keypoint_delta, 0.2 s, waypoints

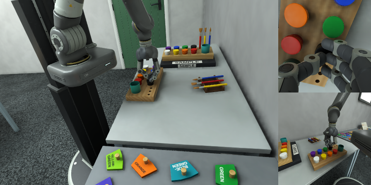R -4 446 863, 1 100 0, 100 -1 -1, 0, tips 0 -8 174, 30 3 177, 0 10 177, -30 4 177. Base. Camera 530, -8 53 84, 99 14 0

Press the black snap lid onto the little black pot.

R501496499499500499499500500t500504499i500500500m500495500r500500501
